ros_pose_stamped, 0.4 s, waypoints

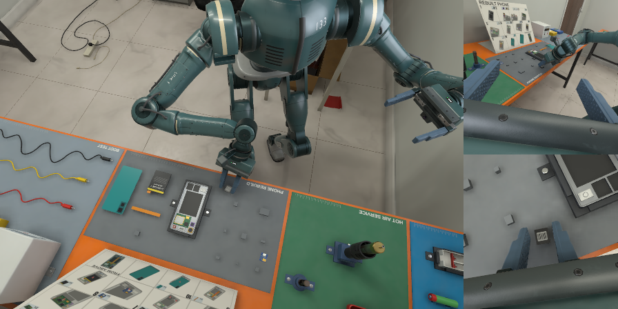R 441 -268 25, 48 -37 -80, -60 -80 0, 32. L 424 201 260, 13 -98 -12, -99 -13 -3, 110. Base. Camera 701 -282 797, -44 5 -90, 17 98 -2
right_pose: {position: {x: 0.4405, y: -0.2685, z: 0.0250}, orientation: {x: 0.899, y: -0.300, z: 0.303, w: 0.103}}
right_gripper: {position: 0.0322}
left_pose: {position: {x: 0.4244, y: 0.2010, z: 0.2599}, orientation: {x: 0.555, y: -0.502, z: 0.506, w: 0.428}}
left_gripper: {position: 0.1100}
base: {forward: 0.0000, left: 0.0000, turn_left: 0.000}

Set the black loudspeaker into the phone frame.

right_pose: {position: {x: 0.4425, y: -0.2691, z: 0.0180}, orientation: {x: 0.899, y: -0.304, z: 0.298, w: 0.104}}
base: {forward: -0.0002, left: -0.0002, turn_left: 0.000}
